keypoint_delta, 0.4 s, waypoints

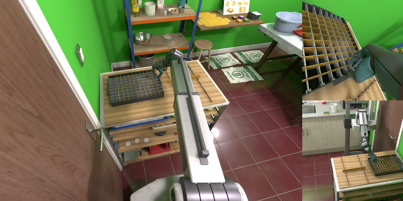R 42 688 804, -1 100 2, -81 -2 58, 12, tips 15 34 122, 24 61 123, 6 61 123, -8 32 78, -18 32 70. Base. Head -10 50. Camera 1673, 0 77 64, 100 0 0

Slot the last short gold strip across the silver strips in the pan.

R633500534495500484512501511t500501500i500500500m500499500r500500499l501500500 B500500500
